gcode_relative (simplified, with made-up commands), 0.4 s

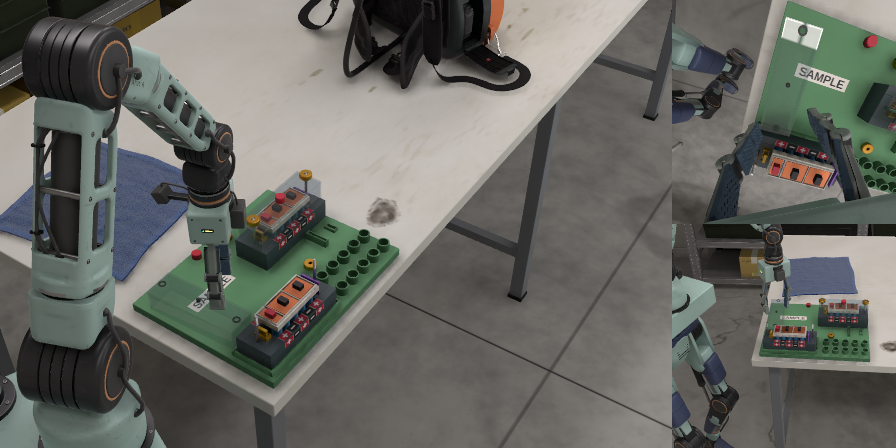R 322 231 988, 0 -1 -100, 56 83 0, 69. Base. Camera -101 -791 2066, 40 64 -66, 84 -54 0

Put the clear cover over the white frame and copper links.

G91 G1 X-14.5 Y22.0 Z-17.3 A0.1 B-0.1 C-16.2 S68.9
